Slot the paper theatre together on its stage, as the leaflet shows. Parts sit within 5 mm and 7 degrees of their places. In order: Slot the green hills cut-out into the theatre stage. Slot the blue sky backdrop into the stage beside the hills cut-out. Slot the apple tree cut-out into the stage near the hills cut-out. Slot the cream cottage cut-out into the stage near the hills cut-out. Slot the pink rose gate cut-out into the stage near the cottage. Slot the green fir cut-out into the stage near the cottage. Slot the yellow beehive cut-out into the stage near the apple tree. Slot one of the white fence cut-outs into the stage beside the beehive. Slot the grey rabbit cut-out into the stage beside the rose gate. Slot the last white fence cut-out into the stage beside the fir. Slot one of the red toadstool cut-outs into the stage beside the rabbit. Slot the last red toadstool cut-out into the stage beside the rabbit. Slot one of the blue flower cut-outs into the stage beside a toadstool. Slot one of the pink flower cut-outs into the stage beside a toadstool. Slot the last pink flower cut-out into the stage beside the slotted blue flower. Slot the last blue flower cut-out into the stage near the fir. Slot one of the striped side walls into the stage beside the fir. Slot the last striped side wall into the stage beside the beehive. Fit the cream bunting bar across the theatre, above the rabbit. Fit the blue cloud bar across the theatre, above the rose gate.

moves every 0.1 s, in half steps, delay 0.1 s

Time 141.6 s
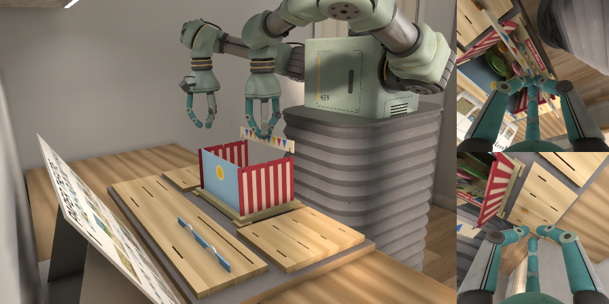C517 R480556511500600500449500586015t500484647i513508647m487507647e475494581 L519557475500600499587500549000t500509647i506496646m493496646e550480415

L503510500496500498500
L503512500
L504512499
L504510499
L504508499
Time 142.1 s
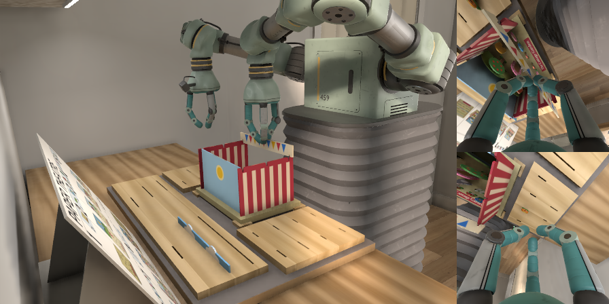C517 R480556511500600500449500586015t500484647i513508647m487507647e475494581 L519560475501600498587500549000t500509647i506496646m493496646e549482416

L503508500
L501506502
hold
L501500502501500502500
L503502500504500502500
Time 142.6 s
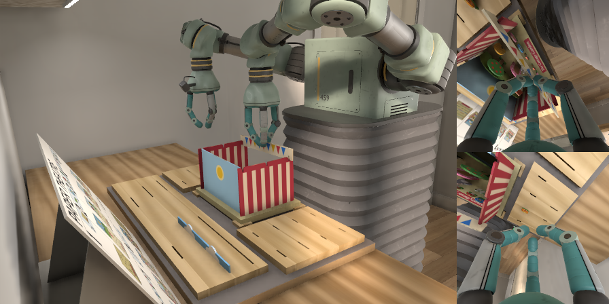C517 R480556511500600500449500586015t500484647i513508647m487507647e475494581 L519562475501600498587500549000t500509647i506496646m493496646e548483416

L503504498504500502500
L505506496504500502500
L506508495504500502500i490513491m510513491
L506508495
L505506496501500502500
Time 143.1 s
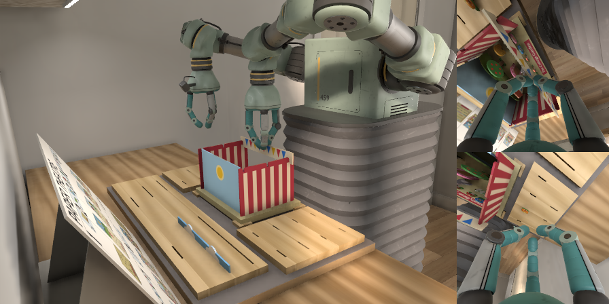C517 R480556511500600500449500586015t500484647i513508647m487507647e475494581 L519564475500600501587500549000t500509647i506496646m493496646e549485413

hold
hold
R499494506 Lt500487493i492508494m508508494
R495490514 L503498498t500496498i497503498m503503498
R488490524 Lt500501500i501500500m499500500
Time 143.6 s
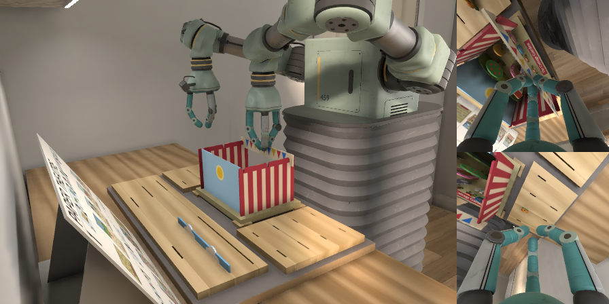C517 R480555512500600500449500586015t500484647i513508647m487507647e475493582 L519564475499600501587500549001t500510647i506496646m493496646e549485413

R486494531 L502498499t500502500i502499500m498499500
R488500527 L502498499t500503500i503499500m497499500
R492504519 L502496499t500504500i504498500m496498500
L502490499t500505499i506497500m494497500
R501500502 L502480499t500503499i505498500m496498500
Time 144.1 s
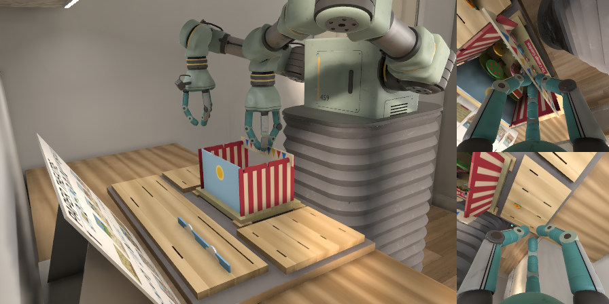C517 R476555517500600499449501586015t500484647i513508647m487507647e477494588 L519564474500600501587500549011t500515648i510493646m489493646e549485413

L502470496t500501499
L497462490497500500500
L481462472t500499500
L466466451
L449478425
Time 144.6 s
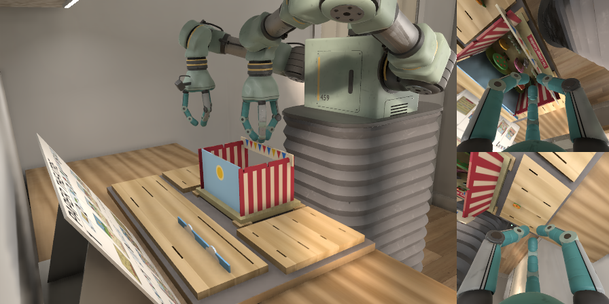C517 R477555517500600500449500586015t500484647i513508647m487507647e477494588 L515556470500600500587500549015t500516647i513492646m487492646e553481412

L441488411498500501500
L437500402
L439506401498500504500
L442516401
L444524402498500504500
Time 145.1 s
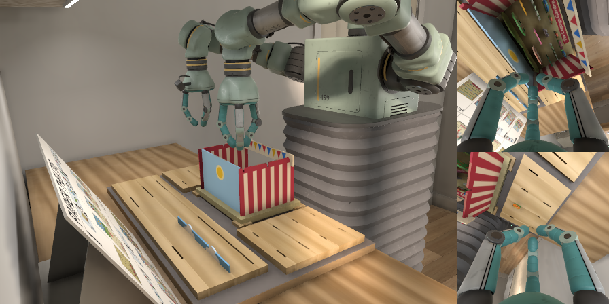C517 R476555517500600500449500586015t500484647i513508647m487507647e477494588 L500557447499600500587501549015t500516647i514492646m487492646e557483406

L448534404498498504500
L451542404496498505500
L455552406
L457558409
L459566415498500504500
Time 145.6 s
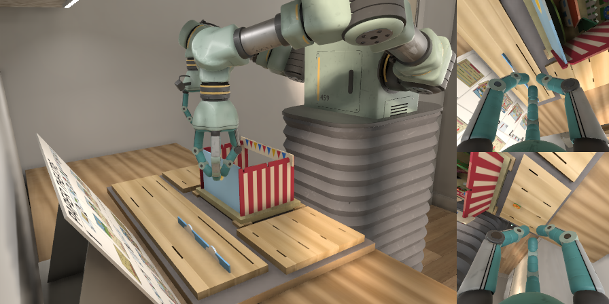C517 R477555517500600500449500586015t500484647i513508647m487507647e477494588 L488568425497600498587504550015t500516647i514492646m487492646e555493402

L463570420
L469576431
L477576445
L486566468
L496550485497500502500
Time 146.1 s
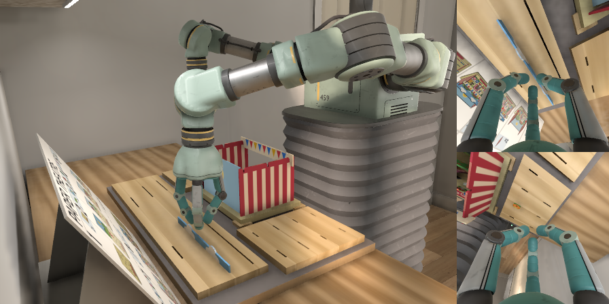C517 R476555517500600500449500586015t500484647i513508647m487507647e477494588 L481586410496600498587505550015t500516647i514492646m487492646e551507402

L500534497
L503522500
L504512502
R503498500
hold
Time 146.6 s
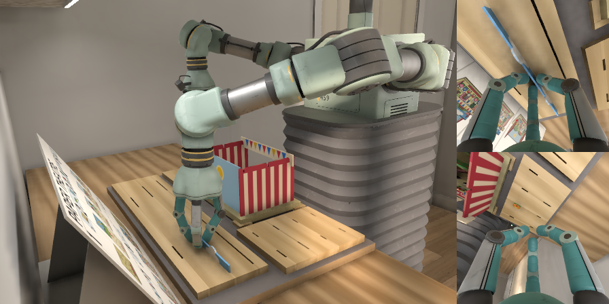C517 R477555517500600500449500586015t500484647i513508647m487507647e477494588 L480591409495600497586506550015t500516647i514492646m487492646e551510402

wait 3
L503496500
hold
L503496500
hold
hold
L504498502t500495500i496502500m504502500
L505500504
Lt500495500i496502500m504503500
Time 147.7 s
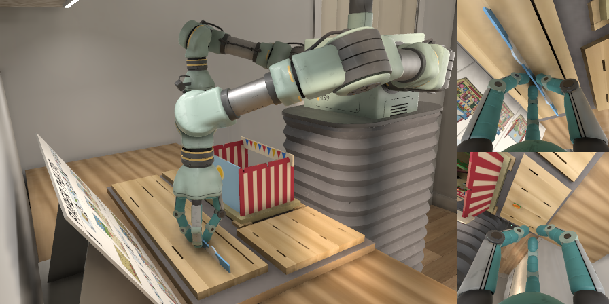C517 R477556517500600500449500586015t500484647i513508647m487507647e477494588 L481591410495600497586506550010t500512647i511493647m489493647e551510402

Lt500495500i496503500m504503500
Lt500500499i496503500m505503500
Li500501500
L503492500t500497499i498501499m502502499
L503486500t500491497i493505496m506505496
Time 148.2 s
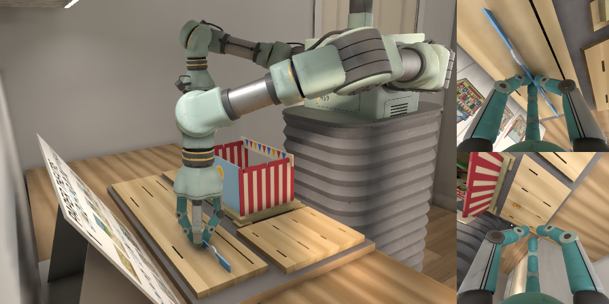C517 R477556517500600500449500586015t500484647i513508647m487507647e477494588 L481591410495600497586506550005t500512647i509494647m493495648e551510402

L503476500t500486495i487508492m511508492
L504470499t500485492i484511489m515511489
L503462500
L503454500
L504442502i487510490
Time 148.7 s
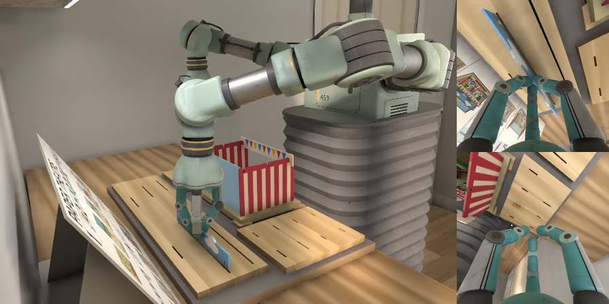C517 R477555517500600500449500586015t500484647i513508647m487507647e477494588 L481584410495600497586506550000t500509647i506495646m494495646e552506402

L508430507502500499500
L514420525
L523418548502500499500
L533424571i488511491
L541432585500500497500
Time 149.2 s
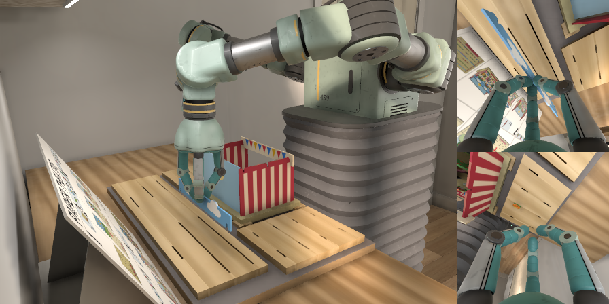C517 R477555517500600500449500586015t500484647i513508647m487507647e477494588 L484567417495600497586505550000t500509647i506495646m494495646e555494402

L543444595502500496500
L542452601m513512490
L542460603502500496500
L542464606502500496500e489466533
L546470608504500495500
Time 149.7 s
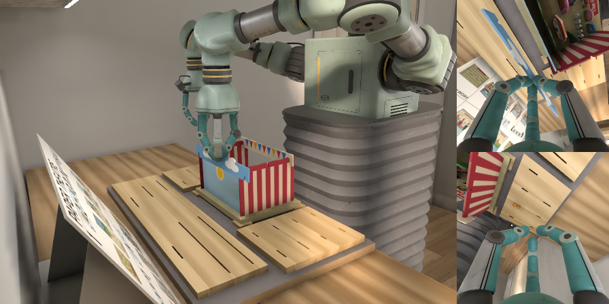C517 R477556517500600500449500586015t500484647i513508647m487507647e477494588 L493556441498600498587503550000t500509647i506495646m494495646e555484407

L547476607
L548482599503500498500
L547490587
L540498567i489512491
L530506547502500499500
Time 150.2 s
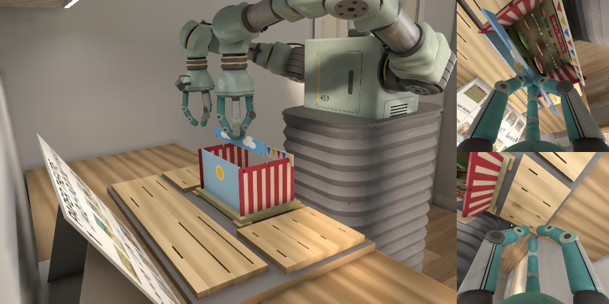C517 R477555517500600500449500586015t500484647i513508647m487507647e477495588 L503553464499600499587501550000t500509647i506496646m494496646e552479414

L518512524
L509514508
L503510500
Lt500485492i489511492m512512490
hold
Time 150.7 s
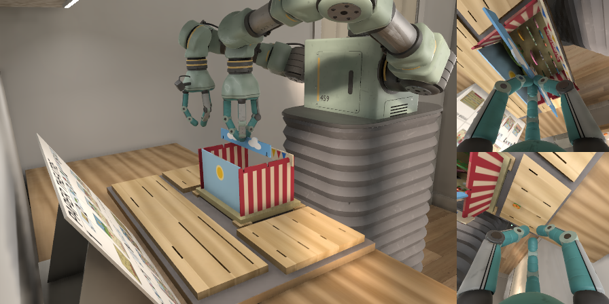C517 R476556517500600500449500586015t500484647i513508647m487507647e477495588 L505556467500600500587500550000t500509647i506496646m494496646e550481415

hold
hold
L504498499
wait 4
Li490512492m511513491
hold
L503498498
hold
hold
hold
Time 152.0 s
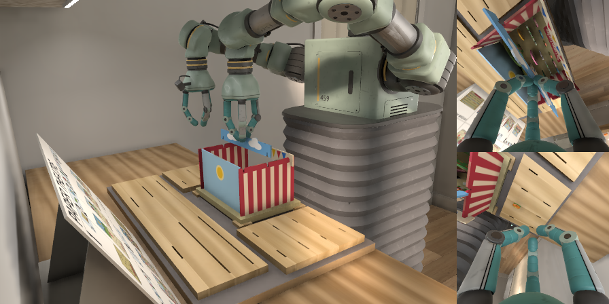C517 R477556517500600500449500586015t500484647i513508647m487507647e477495588 L505556467500600500587500550000t500510647i506496646m494496646e550481415

L503504500
L502510499
L502512499
L502512499
L504510499t500484491i491512493m510513491
L504510499
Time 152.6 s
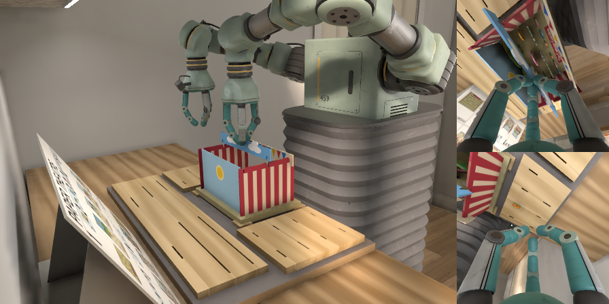C517 R476556517500600500449500586015t500484647i513508647m487507647e477495588 L505558467500600500587500550000t500510647i506496646m494496646e549483414

L504510499
L503510500
L503510500
L503510500
L504510499
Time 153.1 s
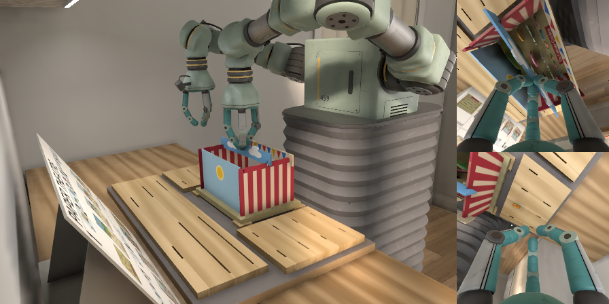C517 R477556517500600500449500586015t500484647i513508647m487507647e477495588 L505561467500600500587500550000t500510647i506496646m494496646e549484414

L504510499
L503508500
L503508500
hold
hold
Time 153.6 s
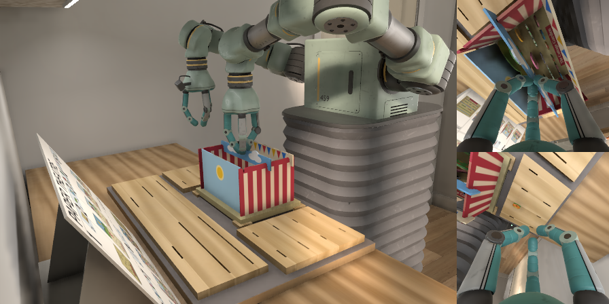C517 R477556517500600500449500586015t500484647i513508647m487507647e477495588 L505564467500600500587500550000t500510647i506496646m494496646e548486414

Li492512493m509513492
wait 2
Lt500492496i496506497m505506496
L503498498t500499500i499500500m501500500
Lt500501500i501499500m499499500
L502498499t500503500i503499500m498499500
Lt500504499i504499499m497499499
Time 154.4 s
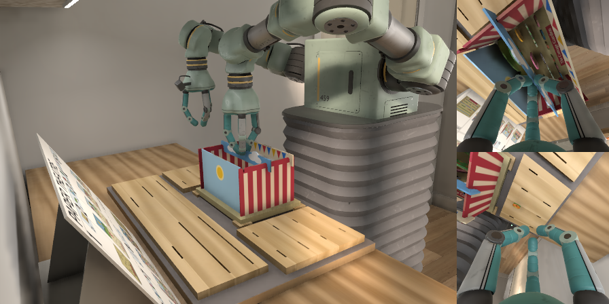C517 R477556517500600500449500586015t500484647i513508647m487507647e477495588 L505564467500600500587500550004t500511648i507495647m493495647e548486414

L502496499t500505499i506498500m494498500
L502488499
L503478498t500501500
L505468496
L510460490
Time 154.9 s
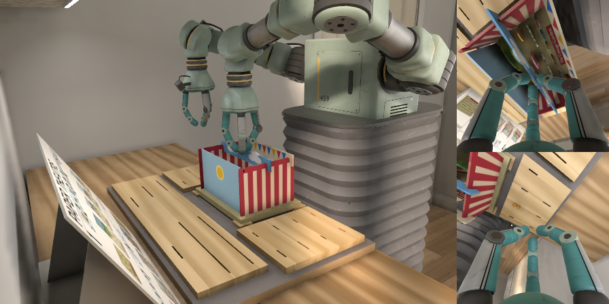C517 R476556517500600500449500586015t500484647i513508647m487507647e477495588 L505562466500600500587500550015t500516647i513493646m487493647e549484414

L523456468
L538456444
L552458419
L557462405
L563468401
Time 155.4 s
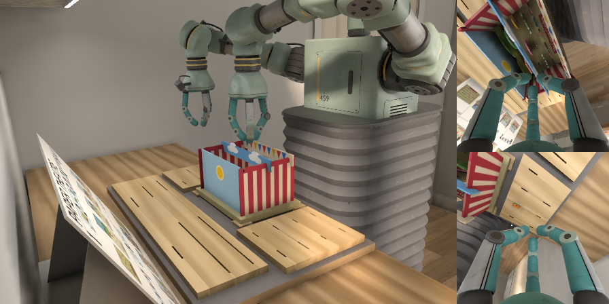C517 R477556517500600500449501586015t500484647i513508647m487507647e477495588 L512552455500600500587500550015t500516647i513493647m487493647e563479404

L567472405
L567478410
L562484416
L550490433
L537494450
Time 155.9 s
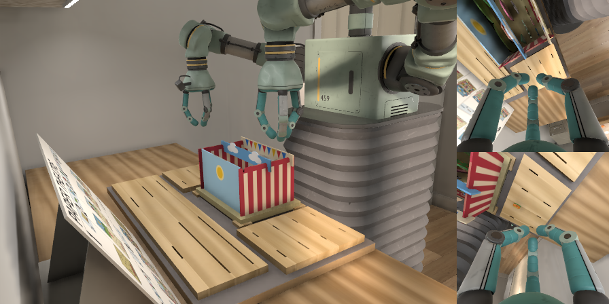C517 R477555517500600500449500586015t500484647i513508647m487507647e477495588 L528547432500600500587500550015t500516647i513493647m487492647e585479391

L525494466
L516496478
L509498488
hold
hold
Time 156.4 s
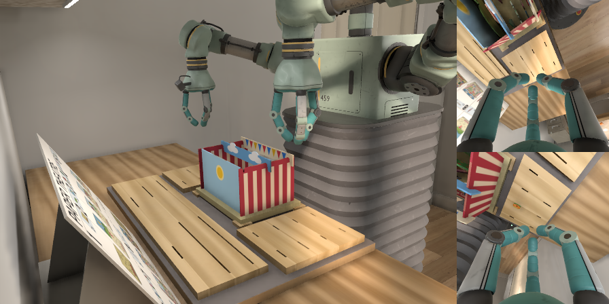C517 R477555517500600500449500586015t500484647i513508647m487507647e477495588 L531547427500600500587500550015t500516647i513493647m487492647e590479389

hold
hold
hold
L501496502
hold
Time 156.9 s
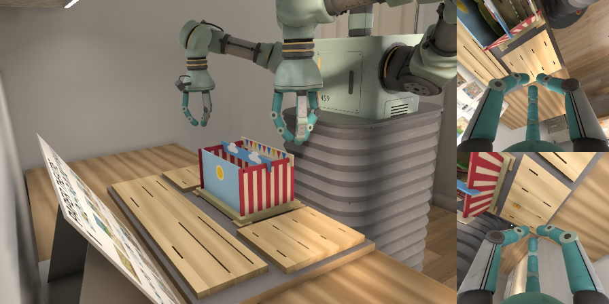C517 R477555517500600500449500586015t500484647i513508647m487507647e477495588 L531547427500600500587500550015t500516647i513493647m487492647e590479389

hold
L501498502
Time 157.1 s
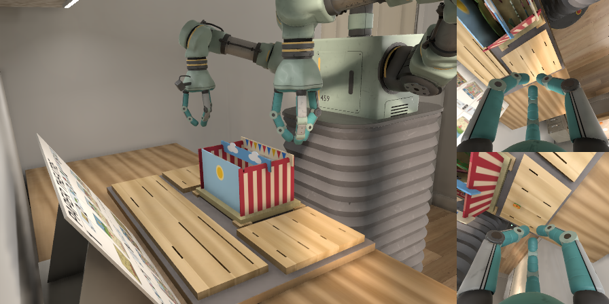C517 R477555517500600500449500586015t500484647i513508647m487507647e477495588 L531547427500600500587500550015t500516647i513493647m487492647e590479389

hold
hold
hold
hold
hold
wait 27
done
